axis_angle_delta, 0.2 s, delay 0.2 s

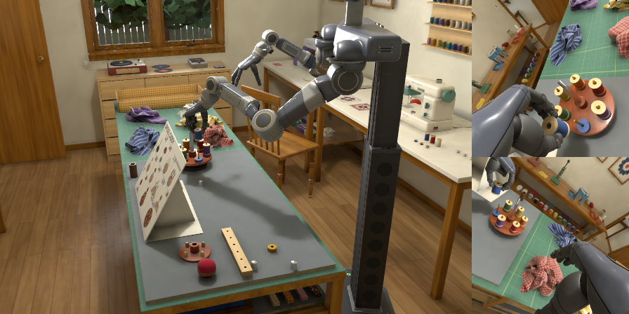R 440 -365 317, 0 0 -100, 97 26 0, 96, tips 15 -12 123, 21 106 124, 4 106 125, -13 107 122, -28 104 102. L 625 -32 206, -1 1 -100, -88 47 1, 24, tips 15 -26 124, 23 -64 125, 6 -66 125, -10 -42 56, -22 -42 51. Base. Camera 322 1720 841, 8 -92 -39, -100 -8 -2

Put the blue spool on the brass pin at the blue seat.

right position: 0.0 0.0 0.0
left position: 0.8 -2.9 0.1; rotation: -0.27 -0.11 -0.96 2.1; gripper: 0.9; thumb: 0.1 -1.4 -0.3; index: -0.1 0.5 -0.2; middle: 0.1 0.8 -0.3; ring: -0.1 0.0 0.1; little: 0.1 0.1 0.1
base: 0.0 0.0 0.0
